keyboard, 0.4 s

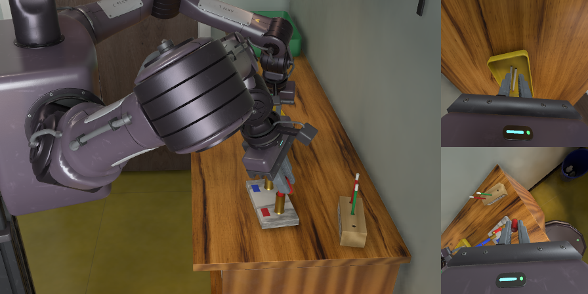R 124 549 761, 37 91 18, -44 34 -83, 13. L 153 691 1275, 4 96 28, -99 0 13, 16. Base. Camera 740, 0 53 85, 100 -1 0

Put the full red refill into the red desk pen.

R> x13 L> d19 r45 s58 k5 q12 l8 z3
